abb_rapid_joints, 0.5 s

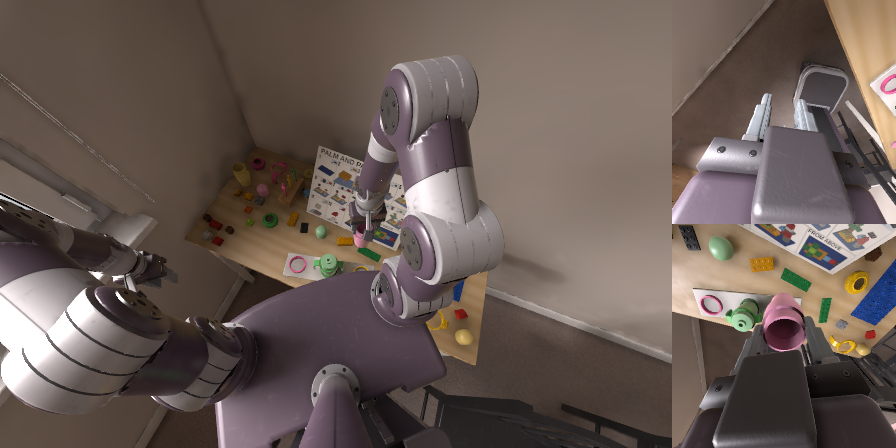R joints 4 5 40 124 -7 11 14, 295 -212 266, 0 -2 -100, -21 -98 2, 55. L joints 36 12 51 93 0 25 -36, 329 383 244, 0 -1 -100, 0 -100 1, 35. Torso joints 829. Base. Camera 2 -20 936, 44 -15 -89, -32 -95 0
T_ROB_R: MoveAbsJ [4.4,4.7,40.1,124.3,-7.0,10.7,14.4], vmax, fine, tool0;
T_ROB_R: g_MoveTo 55.0;
T_ROB_L: MoveAbsJ [36.0,11.6,50.7,93.3,0.4,24.6,-36.1], vmax, fine, tool0;
T_ROB_L: g_MoveTo 34.8;
Set_torso [829.2];
Set_base [0.0,0.0,0.0];

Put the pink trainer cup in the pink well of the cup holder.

T_ROB_R: MoveAbsJ [-25.6,13.2,37.4,114.1,-1.2,14.9,38.4], vmax, fine, tool0;
T_ROB_R: g_MoveTo 45.0;
T_ROB_L: MoveAbsJ [36.0,11.7,50.7,93.2,0.5,24.7,-36.3], vmax, fine, tool0;
Set_base [0.0,0.2,0.0];
